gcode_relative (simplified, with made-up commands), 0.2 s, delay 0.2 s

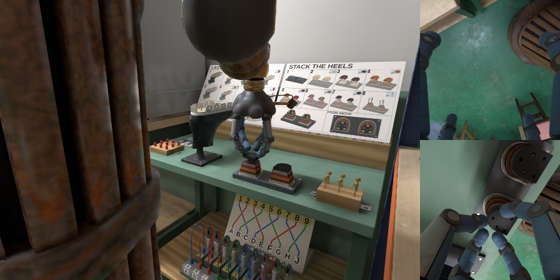R 445 -226 91, 8 1 -100, -73 68 -5, 21, tips 0 -18 177, 39 -3 180, -5 24 178, -17 0 176. L 348 353 277, 0 0 -100, 0 -100 0, 195, tips 0 110 179, 110 0 179, 0 -110 179, -110 0 179. Base. Camera -295 -320 321, 92 29 -27, 30 -96 0

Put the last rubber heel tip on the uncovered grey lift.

T1 G91 G1 X-0.4 Y0.7 Z-1.9 A-0.6 B-0.1 C0.7 S6.7
